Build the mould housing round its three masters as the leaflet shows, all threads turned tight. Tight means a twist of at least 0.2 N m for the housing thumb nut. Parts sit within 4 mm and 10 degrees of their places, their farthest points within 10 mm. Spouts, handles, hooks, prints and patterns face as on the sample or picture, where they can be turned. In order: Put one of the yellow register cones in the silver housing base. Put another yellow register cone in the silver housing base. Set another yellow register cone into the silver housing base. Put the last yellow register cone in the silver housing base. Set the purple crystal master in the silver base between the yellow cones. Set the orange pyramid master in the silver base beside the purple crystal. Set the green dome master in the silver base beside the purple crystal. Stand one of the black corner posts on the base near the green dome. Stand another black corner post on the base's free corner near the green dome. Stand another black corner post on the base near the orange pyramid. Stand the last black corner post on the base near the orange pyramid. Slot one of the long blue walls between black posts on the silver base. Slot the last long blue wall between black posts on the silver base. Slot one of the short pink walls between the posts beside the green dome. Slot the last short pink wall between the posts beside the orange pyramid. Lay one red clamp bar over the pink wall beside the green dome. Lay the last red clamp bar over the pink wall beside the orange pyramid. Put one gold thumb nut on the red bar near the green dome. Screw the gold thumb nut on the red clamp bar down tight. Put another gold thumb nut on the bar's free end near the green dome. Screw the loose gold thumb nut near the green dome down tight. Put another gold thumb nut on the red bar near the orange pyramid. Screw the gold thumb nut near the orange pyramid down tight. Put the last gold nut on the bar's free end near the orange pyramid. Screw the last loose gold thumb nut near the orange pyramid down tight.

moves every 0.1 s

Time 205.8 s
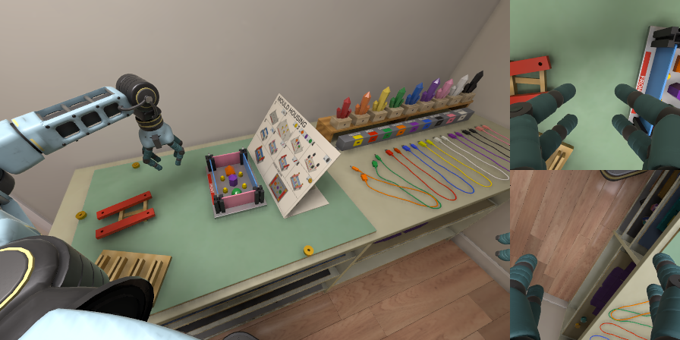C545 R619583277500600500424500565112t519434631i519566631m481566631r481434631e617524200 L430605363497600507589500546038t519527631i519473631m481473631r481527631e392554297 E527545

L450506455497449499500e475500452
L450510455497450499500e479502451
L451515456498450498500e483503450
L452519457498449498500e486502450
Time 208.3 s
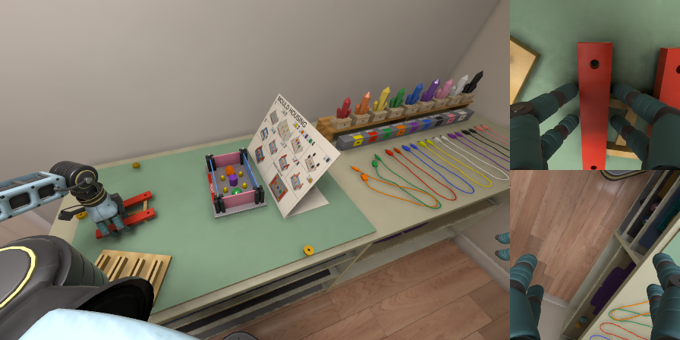C545 R619583277500600500424500565112t519434631i519566631m481566631r481434631e617524201 L394643331500600500450500587035t519525631i519475631m481475631r481525631e382555262 E527545

hold
Lt500494500i500505500m500505500r500495500
hold
Lt500494500i500505500m500506500r500495500
Lt500498500m500503500
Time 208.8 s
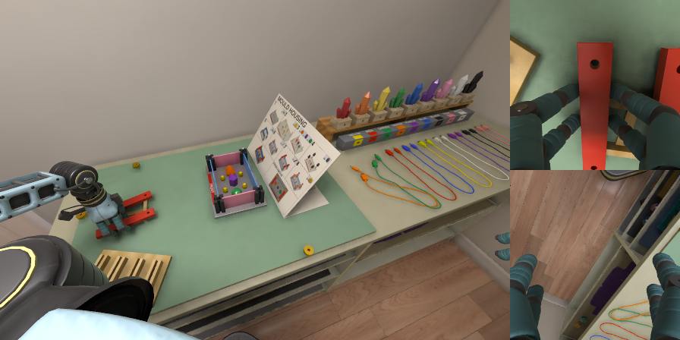C545 R619583277500600500424500565112t519434631i519566631m481566631r481434631e617524201 L394642331500600500450500587026t519520632i519478631m481478632r481521631e382555262 E527545

L500500499t500492497i500513496m500513496r500488496
Lt500484493i500524490m500524490r500477490
Lt500479491i500531485m500531485r500470485
Lt500480491m500531484
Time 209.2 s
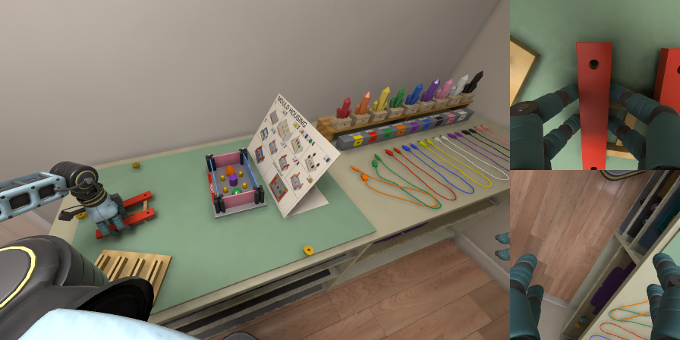C545 R619583277500600500424500565112t519434631i519566631m481566631r481434631e617524201 L394643331500600500450500587023t519518630i519480631m481480631r481519630e382555262 E527545

Li500531484
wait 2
L501486499500501501500e500503494
L504472500
L515458502500502500500
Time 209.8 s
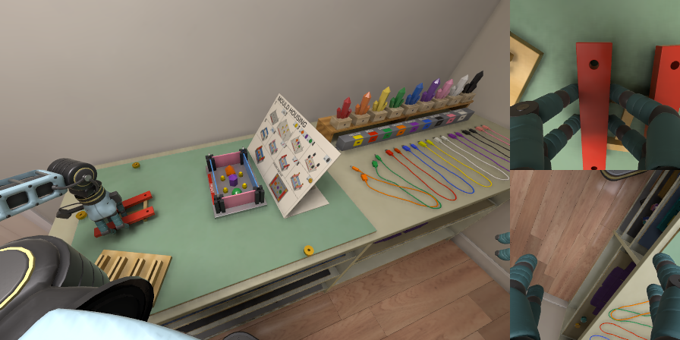C545 R619583277500600500424500565112t519434631i519566631m481566631r481434631e618524201 L394640331500600500451500587022t519518630i519480631m481480631r481519630e382556260 E527545

L527452504500503500500
L541454507500504500500
L550461510500505500500e501502519
L556469511500505499500
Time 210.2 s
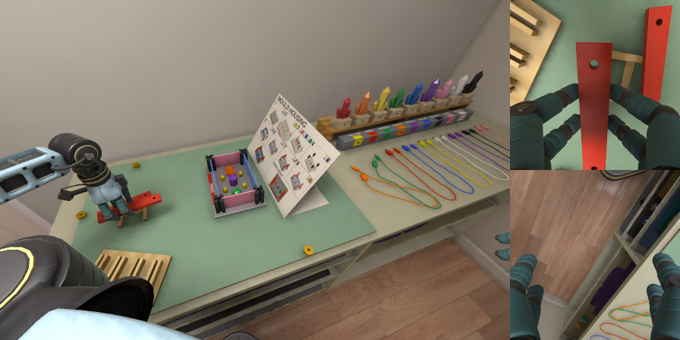C545 R619583277500600500424500565112t519434631i519566631m481566631r481434631e617524201 L407623333499600500455499589022t519518630i519480631m481480631r481519630e382555262 E527545

L560475512500504499500
L562480512500504499500
L563484512500504500500
L563488512500504499500
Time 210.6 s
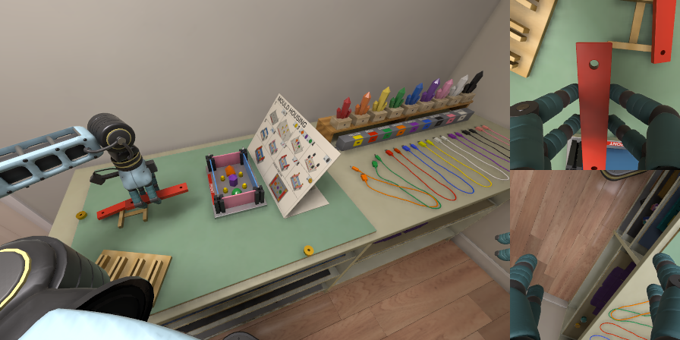C545 R619583277500600500424500565112t519434631i519566631m481566631r481434631e617524201 L426616338499600500459499591022t519518630i519480631m481480631r481519630e384555276 E527545

L564491512500504499500
L564493512500504499500
L564496513500504499500
L564498513500504499500
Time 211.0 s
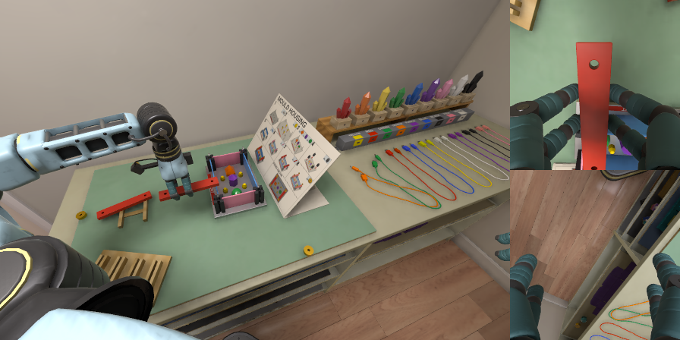C545 R619583277500600500424500565112t519434631i519566631m481566631r481434631e617524200 L448613342499600500463500593022t519518630i519480631m481480631r481519630e391555296 E527545

L564502513501505499500
L564506512501505499500e543499547
L561510511501504499500e545500542
L549514509500503499500e539500532
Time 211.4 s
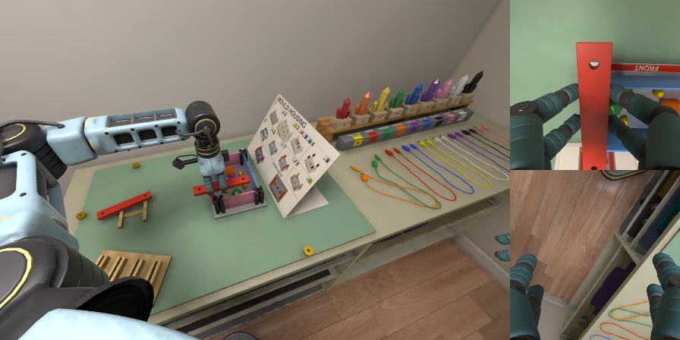C545 R619584277500600500424500565112t519434631i519566631m481566631r481434631e617524200 L474615348499600500469500595022t519518630i519480631m481480631r481519630e406555313 E527545

L534517507501502499500e530504521
L517512503501502499500
L506506501
L500501500
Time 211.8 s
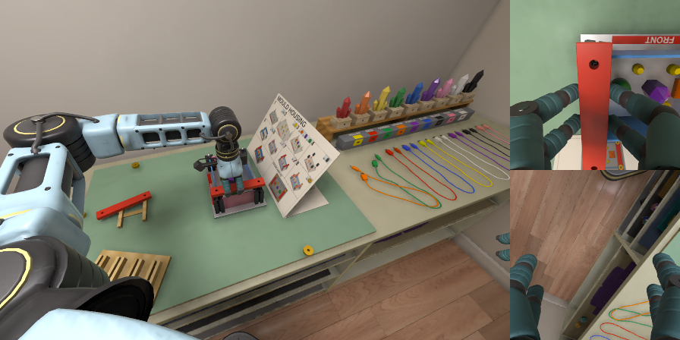C545 R619583277500600500424500565112t519434631i519566631m481566631r481434631e617524200 L483619349499600500472500596022t519518630i519480631m481480631r481519630e413555318 E527545

hold
hold
hold
hold
L499501500499500499500
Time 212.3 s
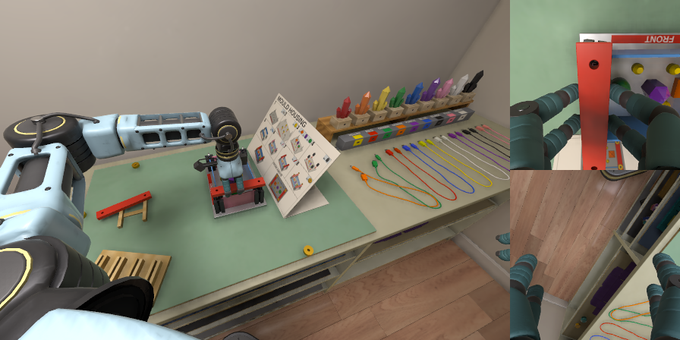C545 R619583277500600500424500565112t519434631i519566631m481566631r481434631e617524200 L483620350500600500472500596022t519518630i519480631m481480631r481519630e413555318 E527545

L498503501
L498505501499499499500
L498506500499499499500
L499506499
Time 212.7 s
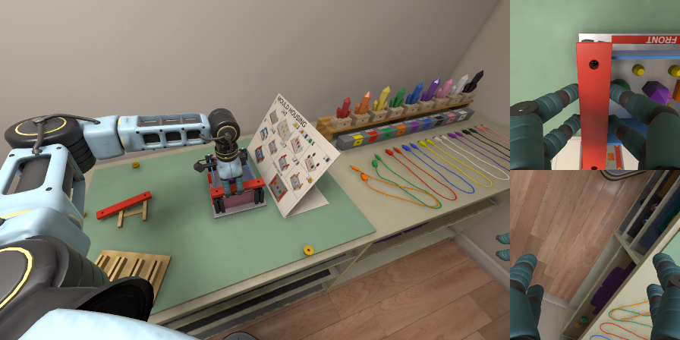C545 R619583277500600500424500565112t519434631i519566631m481566631r481434631e617524200 L482621350501600499471501596022t519518630i519480631m481480631r481519630e413556318 E527545

L499505499
L499503499
hold
hold
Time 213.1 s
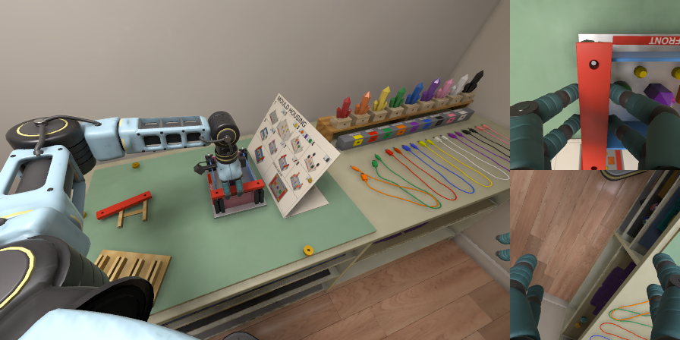C545 R619583277500600500424500565112t519434631i519566631m481566631r481434631e617524200 L482623350501600498471502596022t519518630i519480631m481480631r481519630e413557318 E527545

hold
L500501499
L500503499500501500500
L500505499
L500505499t500482493i500531484m500531484
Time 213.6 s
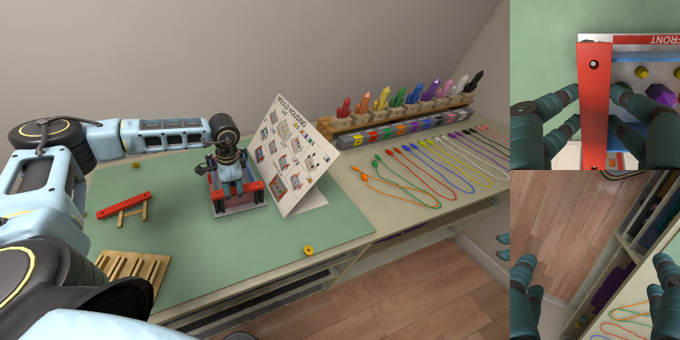C545 R619583277500600500424500565112t519434631i519566631m481566631r481434631e617524200 L482625350501600498472502596022t519518630i519480631m481480631r481519630e413557318 E527545

L499505498
L499505498
L499504499
L500503499
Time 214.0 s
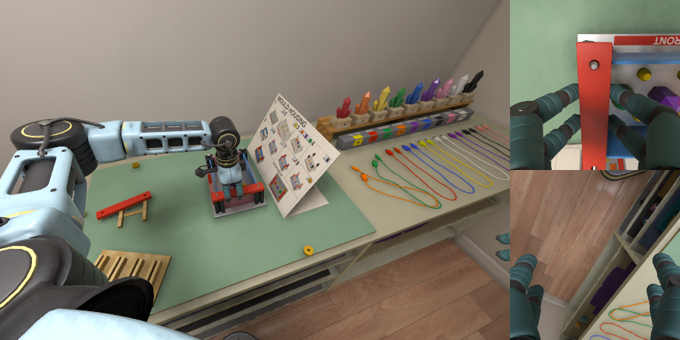C545 R619583277500600500424500565112t519434631i519566631m481566631r481434631e617524200 L482627350501600498472502596022t519518630i519480631m481480631r481519630e413558318 E527545

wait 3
L499499499t500486495i500524489m500524489r500478491
Lt500495498i500509497m500509497r500492497
Lt500501500i500499500m500499500r500501500
Lt500503500i500497500m500497500r500503500
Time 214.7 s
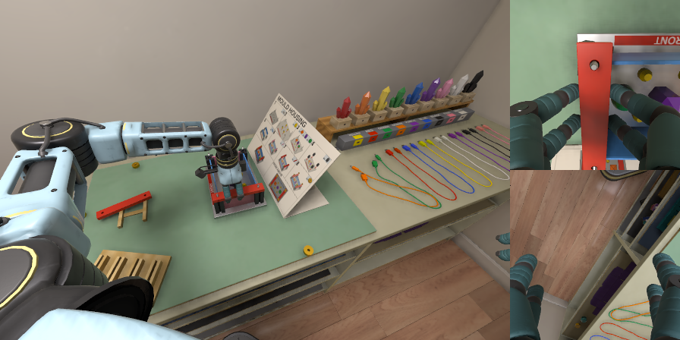C545 R619583277500600500424500565112t519434631i519566631m481566631r481434631e617524200 L482627350501600498472502596026t519520631i519478631m481479631r481521631e414558318 E527545

Lt500504500i500495500m500495500r500504500
Lt500506500i500494500m500494500r500506500
Li500496500m500496500
hold
